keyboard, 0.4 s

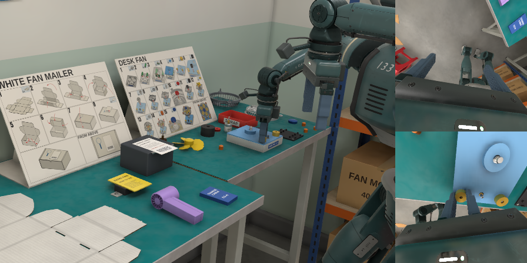R 269 631 1810, 1 100 0, 27 -1 96, 22. L 267 335 1126, 0 100 0, -4 0 100, 110. Base. Camera 679, 3 33 94, 100 -8 0

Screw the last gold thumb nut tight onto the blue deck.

R> w1 i1 e48 j1 x22
